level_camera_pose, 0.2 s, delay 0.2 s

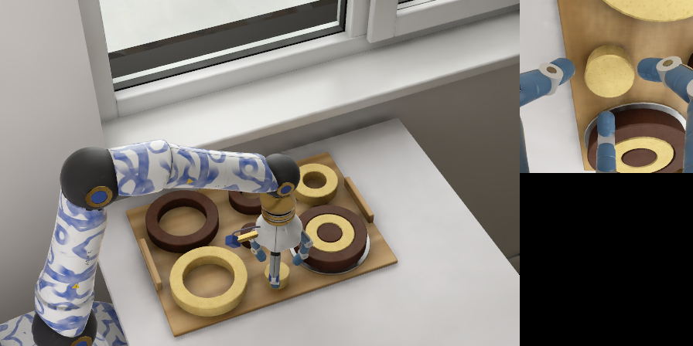R 26 1321 1020, 1 100 0, 14 0 99, 61, tips 0 -39 146, 33 19 147, -33 19 147. Base. Camera 1379, -1 72 69, 100 1 0
R506830505501600500514500599061t500500500i500500500m500500500 B500500500

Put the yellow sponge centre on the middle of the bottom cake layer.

R506836505501600500514500599061
